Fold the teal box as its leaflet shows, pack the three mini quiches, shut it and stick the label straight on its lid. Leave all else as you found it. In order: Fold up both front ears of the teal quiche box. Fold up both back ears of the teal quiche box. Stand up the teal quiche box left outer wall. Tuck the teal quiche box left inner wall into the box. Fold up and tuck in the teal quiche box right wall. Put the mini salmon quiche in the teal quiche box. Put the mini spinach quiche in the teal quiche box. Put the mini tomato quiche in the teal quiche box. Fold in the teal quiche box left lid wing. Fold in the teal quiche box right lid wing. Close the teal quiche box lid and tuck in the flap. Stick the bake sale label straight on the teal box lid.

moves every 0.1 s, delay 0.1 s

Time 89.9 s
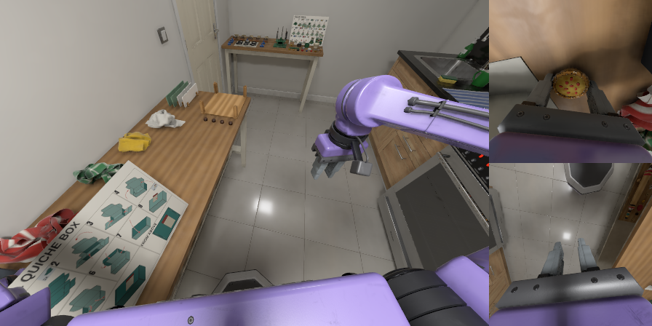C551 R551598317500600500401500488030e619548270 L349676263519595524421500562065e381554272

L495475494e508487502
L491459490e512478502
L490449487e515474501
L490447486e514473498
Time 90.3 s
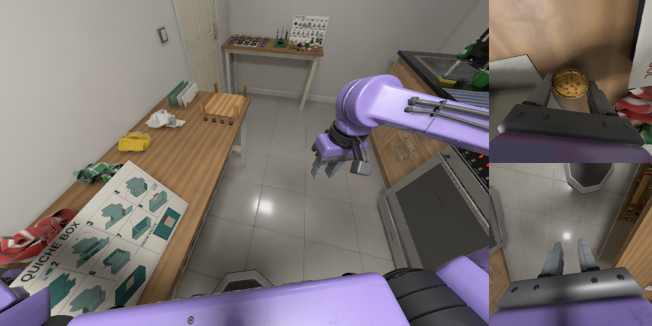C551 R551598317500600500401500488030e620548270 L348668261519595524421500562065e383551272

L491451486500498499500e513475497
L492459480500491499500
L494467471499481499500
L494470461499468499500
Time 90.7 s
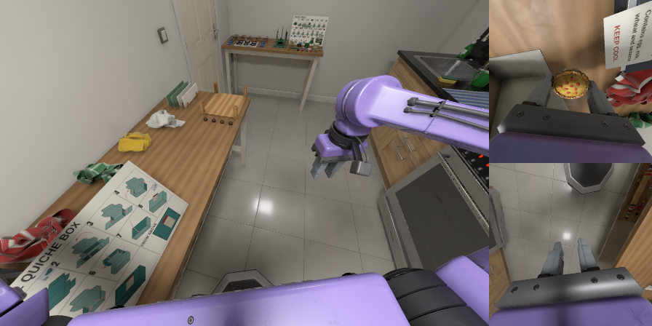C551 R551598317500600499401500488030e620548270 L345654256518595525419500558065e387543272

L495470452498457499500e503482485
L497469443498450499500e503483484
L501470436498447500500e502485485
L509477430498446500500e499488483
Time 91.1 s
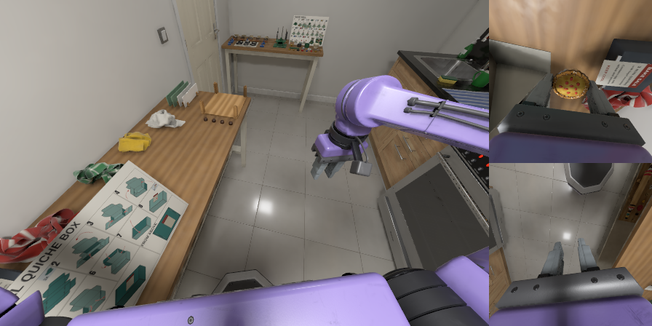C551 R551598317500600500401500488030e620548270 L343645241507596528402501518065e388537267

L518486425498446500500e494492481
L529500423498446499500e488498478
L536510422497446499500e482504475
L536516419497446499500e476510469
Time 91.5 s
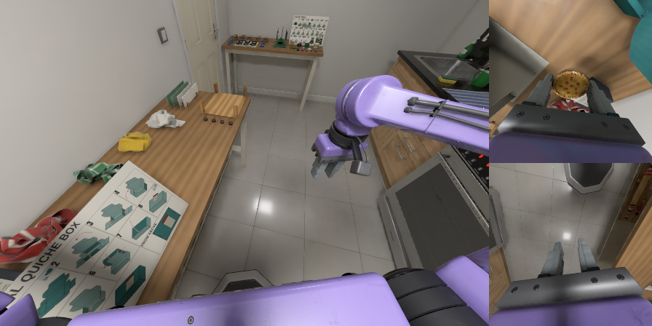C551 R551598317500600499401500488030e620548270 L349641219491596526408501462065e387534261

L531516416497446499500e472516464
L521513413497447499500e470521459
L513509411497450499500e471525457
L504506413498463499500e472528454
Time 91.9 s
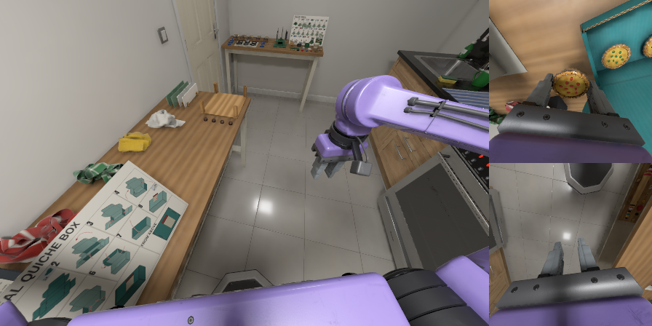C551 R551598317500600499401500488030e620548270 L357645193480597515443501418065e379538251

L499504417e471539455
L495505424e472548458
L493508432e475556462
L490516447e482550467
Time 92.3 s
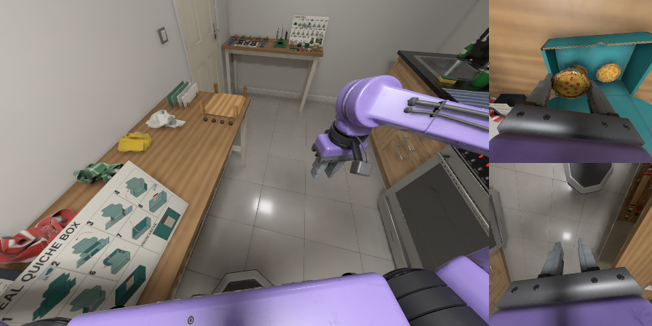C551 R551598317500600500401500488030e620548270 L357647168477597509466501406065e370549237

L489523463e488542474
L491521480
hold
hold
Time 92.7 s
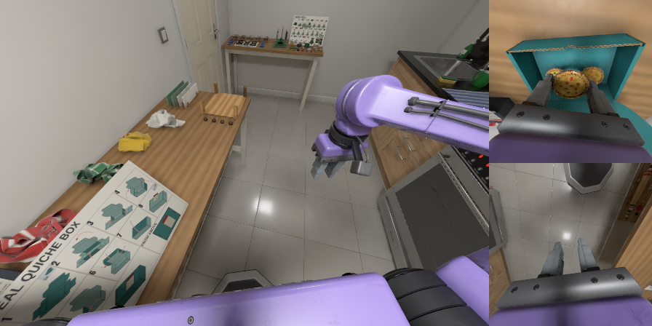C551 R551598317500600500401500488030e620548270 L355653157478597509466501406065e365562228

hold
hold
hold
L500503499500486500500
L500508499500474500500
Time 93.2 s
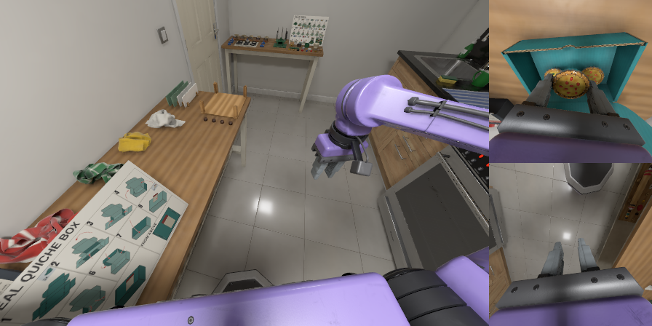C551 R551598317500600500401500488030e620548270 L354653156477597508466500406065e365564227

L501519499500473500500
L501530500
L501542500
L500550500
